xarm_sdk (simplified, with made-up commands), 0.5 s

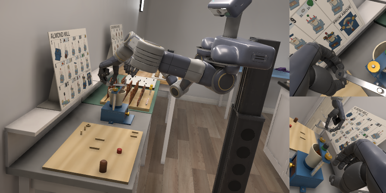R 471 -283 216, 22 48 -85, 31 79 53, 20, tips 15 30 124, 21 64 125, 4 64 125, -12 65 122, -28 67 109. L 539 4 226, -1 -7 -100, -97 25 0, 15, tips 16 -31 124, 24 -61 125, 6 -61 125, -10 -43 56, -22 -42 51. Base. Camera 272 1210 549, 7 -95 -29, -99 -11 13
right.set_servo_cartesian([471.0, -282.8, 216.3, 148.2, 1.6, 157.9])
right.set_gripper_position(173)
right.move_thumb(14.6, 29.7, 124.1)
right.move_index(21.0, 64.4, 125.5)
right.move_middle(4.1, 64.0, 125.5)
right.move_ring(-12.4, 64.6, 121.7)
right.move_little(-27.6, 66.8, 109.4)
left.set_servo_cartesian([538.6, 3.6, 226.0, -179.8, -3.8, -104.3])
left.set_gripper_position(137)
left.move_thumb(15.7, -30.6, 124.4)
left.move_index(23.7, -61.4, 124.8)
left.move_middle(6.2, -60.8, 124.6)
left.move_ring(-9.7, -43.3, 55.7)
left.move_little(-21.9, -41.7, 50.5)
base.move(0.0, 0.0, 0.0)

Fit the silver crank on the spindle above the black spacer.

right.set_servo_cartesian([470.9, -283.1, 216.3, 148.2, 1.6, 157.9])
right.set_gripper_position(175)
right.move_thumb(14.7, 29.4, 124.2)
right.move_index(21.0, 64.4, 124.7)
right.move_middle(4.1, 64.8, 124.7)
right.move_ring(-12.4, 64.6, 121.8)
right.move_little(-27.6, 67.4, 109.2)
left.set_servo_cartesian([519.7, -103.3, 258.0, -180.0, -5.1, -122.6])
left.set_gripper_position(9)
left.move_thumb(15.7, -51.6, 117.4)
left.move_index(22.1, -52.4, 121.9)
left.move_middle(5.8, -50.9, 120.1)
left.move_ring(-9.8, -43.5, 55.5)
left.move_little(-21.6, -41.7, 50.5)
